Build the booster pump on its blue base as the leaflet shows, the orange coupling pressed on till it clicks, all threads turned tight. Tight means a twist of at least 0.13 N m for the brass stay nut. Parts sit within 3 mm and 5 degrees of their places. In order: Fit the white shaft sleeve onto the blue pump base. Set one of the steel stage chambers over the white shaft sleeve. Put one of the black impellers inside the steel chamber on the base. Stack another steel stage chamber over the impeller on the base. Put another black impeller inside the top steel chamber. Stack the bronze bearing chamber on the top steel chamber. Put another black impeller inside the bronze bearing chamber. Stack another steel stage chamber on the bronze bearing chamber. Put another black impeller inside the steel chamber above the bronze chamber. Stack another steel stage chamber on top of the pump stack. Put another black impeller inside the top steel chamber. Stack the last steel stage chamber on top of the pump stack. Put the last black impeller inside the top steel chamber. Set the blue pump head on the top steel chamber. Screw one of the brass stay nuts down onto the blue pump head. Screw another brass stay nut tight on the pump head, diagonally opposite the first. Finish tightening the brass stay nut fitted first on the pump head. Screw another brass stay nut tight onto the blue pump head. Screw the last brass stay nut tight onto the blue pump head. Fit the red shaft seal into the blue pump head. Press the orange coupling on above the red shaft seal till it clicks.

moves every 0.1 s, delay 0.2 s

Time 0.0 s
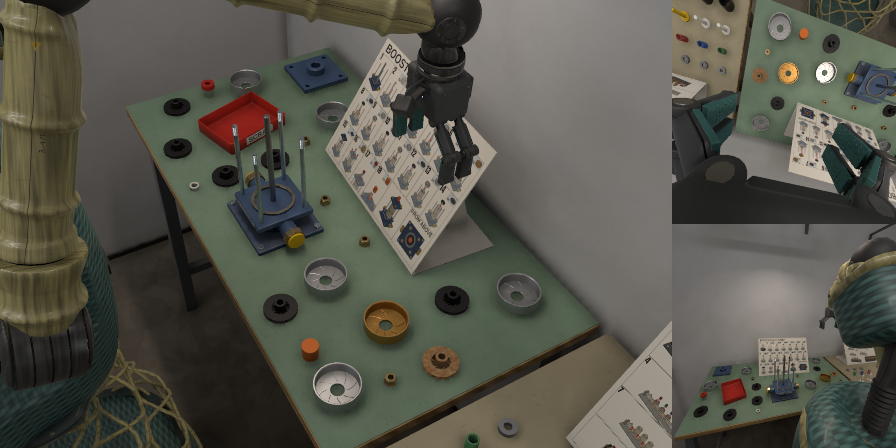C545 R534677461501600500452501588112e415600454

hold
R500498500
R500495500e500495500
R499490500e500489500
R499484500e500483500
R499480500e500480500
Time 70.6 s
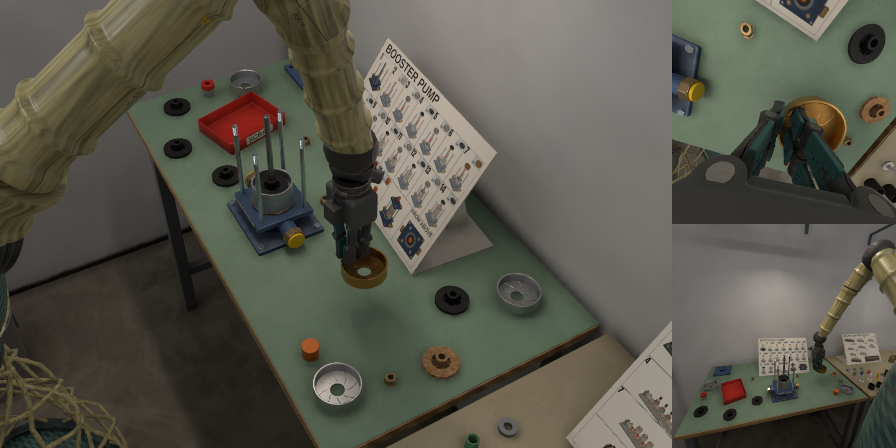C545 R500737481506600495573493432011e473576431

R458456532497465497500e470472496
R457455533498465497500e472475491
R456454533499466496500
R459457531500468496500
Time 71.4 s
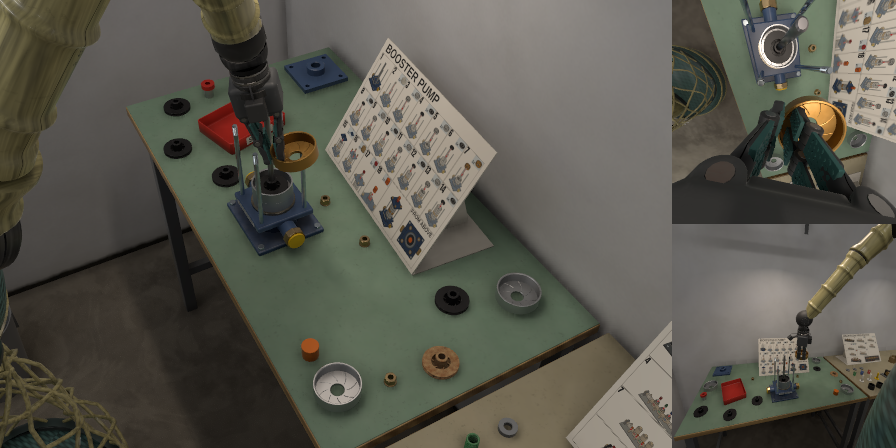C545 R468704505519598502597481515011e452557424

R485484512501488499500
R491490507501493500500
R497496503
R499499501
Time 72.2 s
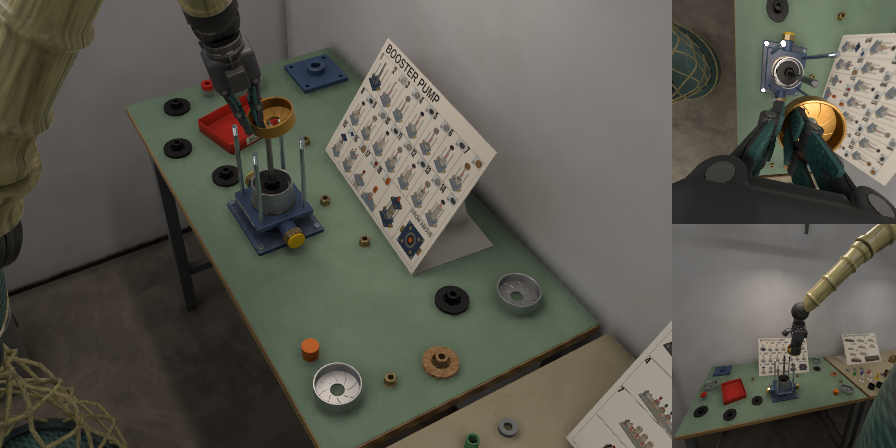C545 R462697511520598507592479533011e451556421

hold
R495498513
R491498525
R490499530
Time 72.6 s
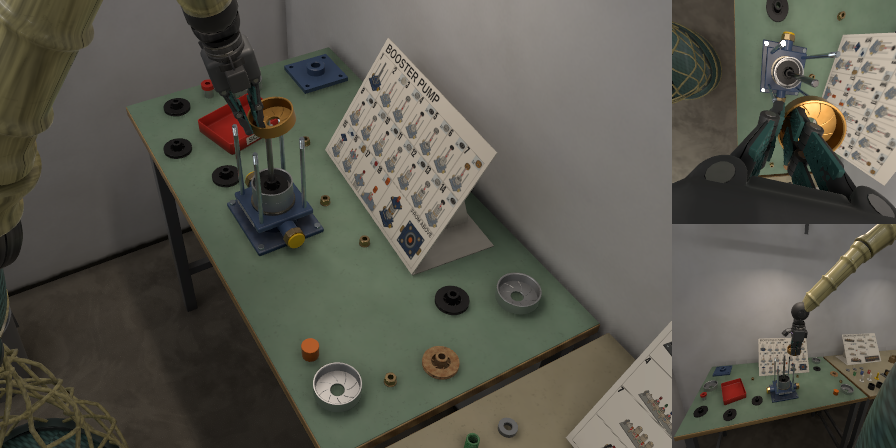C545 R461697512519598507592479533011e451556423

R491501527
R494509516
R497517507e496503523
R499522502e496504522
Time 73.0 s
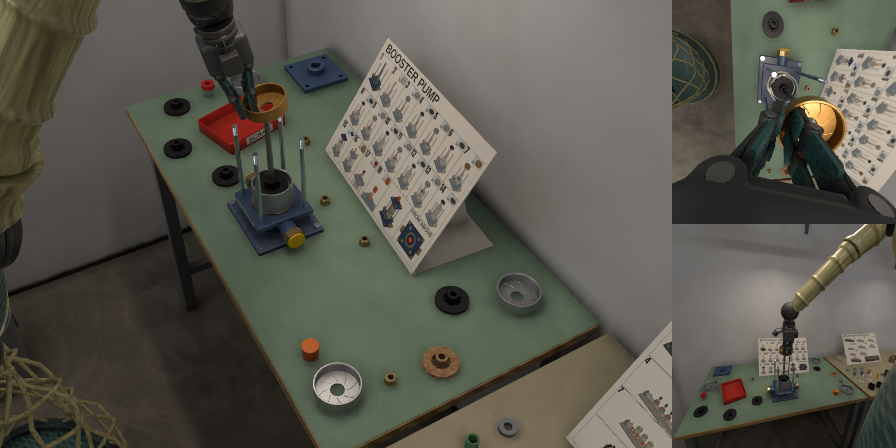C545 R457699523520598507592479534011e450558434

R499524501e497505523
R499528500e497507526
R500533499e495509532
R500538499e493511538
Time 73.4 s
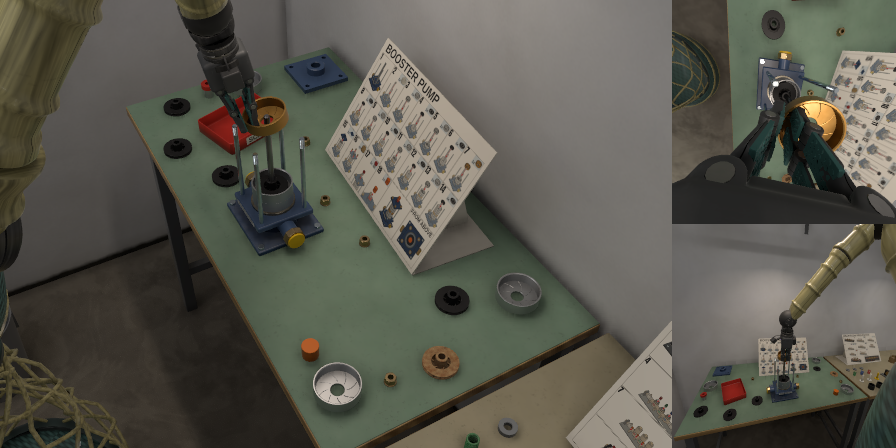C545 R457710524519598507592479534011e449560444

R499541500e491513543
R499542499e488516546
R499541499e485517547
R499533499e484515541
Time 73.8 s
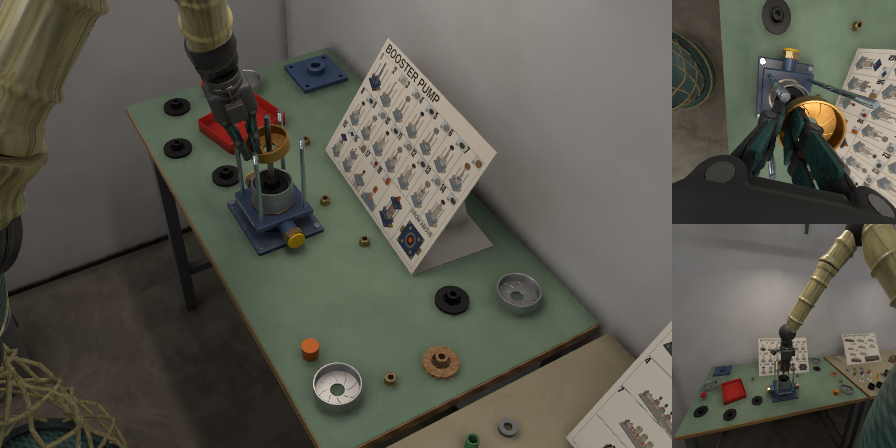C545 R457728524519598507592480534011e447566462

R499524500e485512532
R500517499e487509524
R500512499e489507518
R500505500e492503511
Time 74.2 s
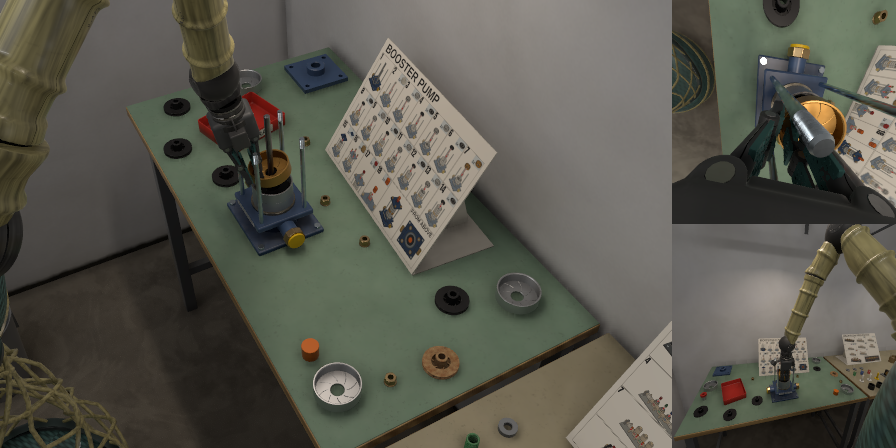C545 R457741524519598507592480534011e442572476

Re495500504
hold
hold
R500500500500500500519
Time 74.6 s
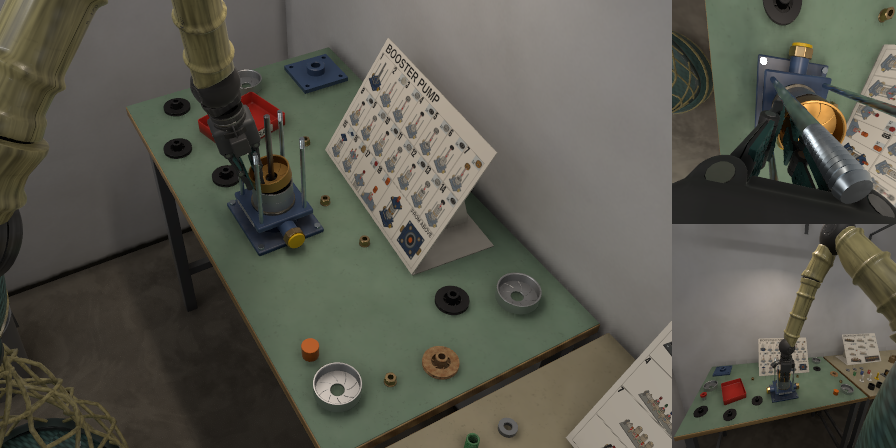C545 R457742524519598507592479534011e441573478

hold
hold
hold
hold
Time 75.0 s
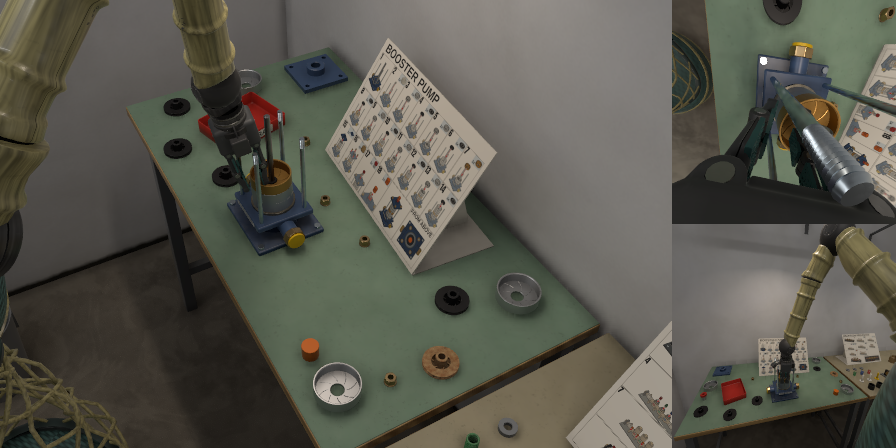C545 R457742524519598507592480534030e441573478

hold
R497488499
R493477497
R488474494
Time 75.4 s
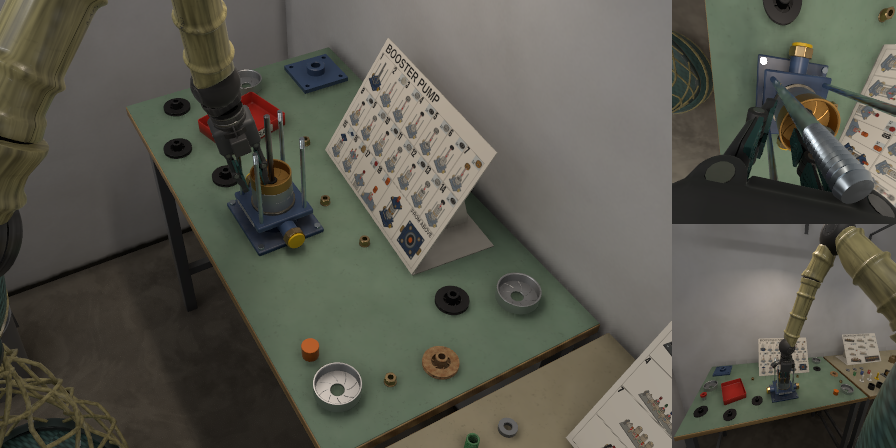C545 R457741524519598507592480534030e441572476

R482479490
R478481489e481482488
R475482488e478482489
R475483487e482484488
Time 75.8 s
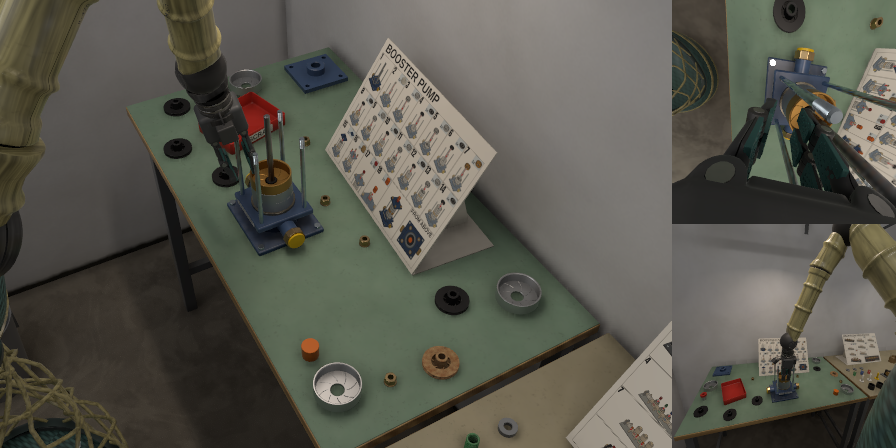C545 R450731520519598507592479533030e437564468

R477485490e488487487
R482492505503499502500
R485499521506498505500
R484503533509497507500
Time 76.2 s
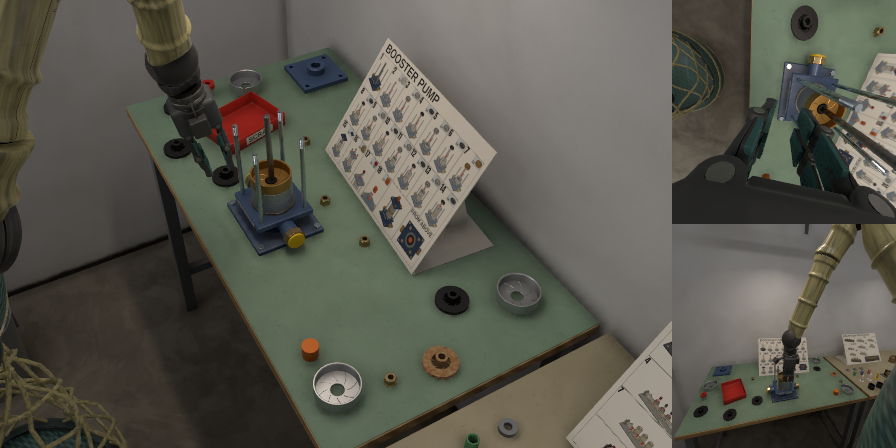C545 R440725518518598511592479534030e430558464

R482504537511497508500
R479505540512496508500
R477508543513496509500
R476514547515495511500e449512550
